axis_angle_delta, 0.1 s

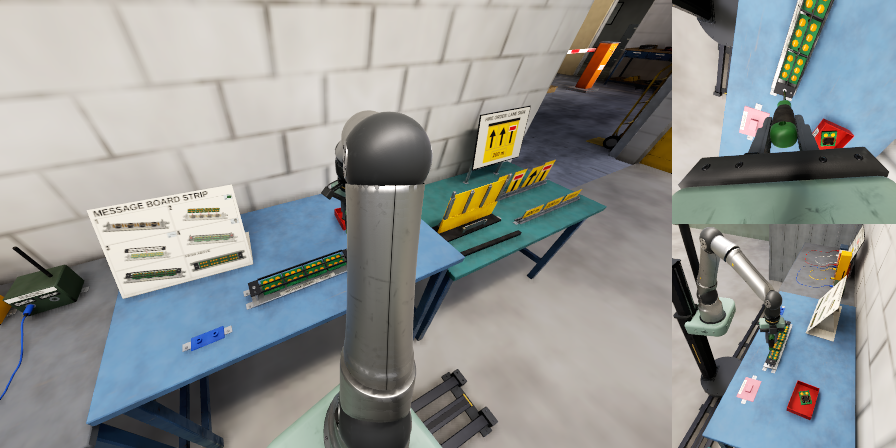R 454 -289 222, 0 -7 -100, 97 24 -2, 31. Base. Camera 0 101 713, 61 -44 -66, -59 -81 0

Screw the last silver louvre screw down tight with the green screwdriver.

position: -0.1 0.0 -0.6; rotation: 0.01 0.01 -1.00 19.6; gripper: 2.2
base: 0.0 0.0 0.0
